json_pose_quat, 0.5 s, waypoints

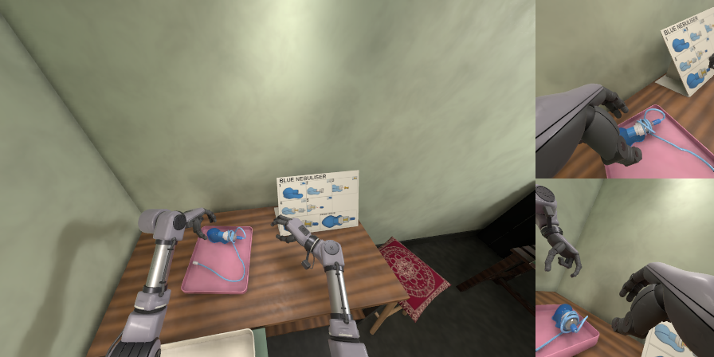R 676 17 171, 31 74 -60, 57 36 74, 38, tips 15 20 125, 23 73 125, 5 73 125, -11 40 66, -27 38 59. L 646 292 188, 1 -34 -94, -100 4 -3, 64, tips 15 -7 124, 24 -86 125, 5 -86 125, -11 -40 66, -27 -37 59. Base. Head 6 40. Camera 245 9 806, 76 8 -64, 10 -99 0
{"right": {"position": [0.676, 0.017, 0.171], "rotation": [0.000, 0.345, 0.824, 0.449], "gripper": 0.038, "thumb": [0.015, 0.020, 0.125], "index": [0.023, 0.073, 0.125], "middle": [0.005, 0.073, 0.125], "ring": [-0.011, 0.040, 0.066], "little": [-0.027, 0.038, 0.059]}, "left": {"position": [0.646, 0.292, 0.188], "rotation": [0.117, 0.679, -0.713, 0.130], "gripper": 0.064, "thumb": [0.015, -0.007, 0.124], "index": [0.024, -0.086, 0.125], "middle": [0.005, -0.086, 0.125], "ring": [-0.011, -0.040, 0.066], "little": [-0.027, -0.037, 0.059]}, "base": [0.000, 0.000, 0.000], "head": [0.103, 0.694]}

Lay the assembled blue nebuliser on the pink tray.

{"done": true}
